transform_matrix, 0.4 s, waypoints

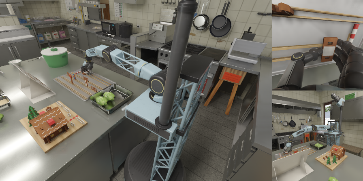R 1066 -160 17, 27 -1 -96, 96 -4 27, 38, tips 0 6 166, 30 66 179, 0 67 178, -30 66 179. Base. Camera -221 695 794, 47 -68 -57, -81 -59 3
matrix: 0.044 0.961 0.272 1.066 0.999 -0.042 -0.013 -0.160 -0.001 0.272 -0.962 0.017; gripper: 0.038; thumb: 0.000 0.006 0.166; index: 0.030 0.066 0.179; middle: 0.000 0.067 0.178; ring: -0.030 0.066 0.179
base: 0.000 0.000 0.000

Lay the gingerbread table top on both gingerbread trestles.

matrix: 0.035 0.961 0.275 1.067 0.999 -0.032 -0.016 -0.160 -0.007 0.276 -0.961 0.052; gripper: 0.023; thumb: 0.000 0.007 0.166; index: 0.030 0.059 0.179; middle: 0.000 0.062 0.178; ring: -0.030 0.057 0.179
base: 0.000 0.000 -0.001
